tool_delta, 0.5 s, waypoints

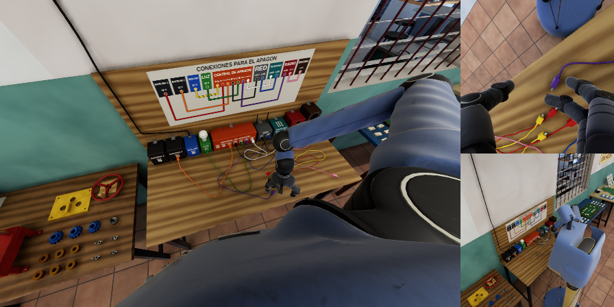R 279 807 321, 19 98 -9, -90 21 39, 77, tips 0 -56 177, 15 64 178, -15 24 161. Base. Head -20 54. Camera 879, 0 81 58, 100 0 0

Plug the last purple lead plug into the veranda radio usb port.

R503547496482497484466t500523482i500477491m500499500 B500500500
